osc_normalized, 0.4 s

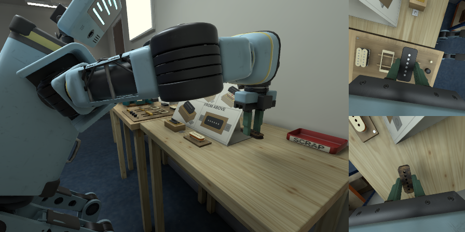R 497 -529 96, 0 -1 -100, 94 -35 0, 27. L 538 98 119, -4 -24 -97, -99 16 0, 35. Base. Camera 17 -741 285, 61 74 -28, 77 -64 -3

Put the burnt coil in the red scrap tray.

[0.147, -0.445, -0.105, -0.010, 0.000, -0.057, 1.00, 0.000, 0.000, 0.000, 0.000, 0.000, 0.000, 1.00, 0.000, 0.000, 0.000]
